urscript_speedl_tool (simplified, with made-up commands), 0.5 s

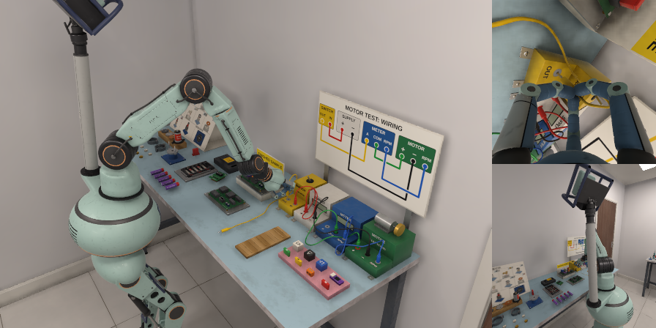R 152 912 1449, 59 69 42, 57 -72 39, 1, tips 0 -7 131, 9 3 134, -8 4 133. Base. Camera 998, -1 48 88, 100 2 0

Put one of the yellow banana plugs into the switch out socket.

speedl(in_tool([-0.006, 0.000, 0.015, 0.00, 0.00, 0.00]), a=5)
rq_move(255)
set_thumb([0.000, 0.000, 0.000])
set_index([0.000, 0.000, 0.000])
set_middle([0.000, 0.000, 0.000])
set_base([0.000, 0.000, 0.000])
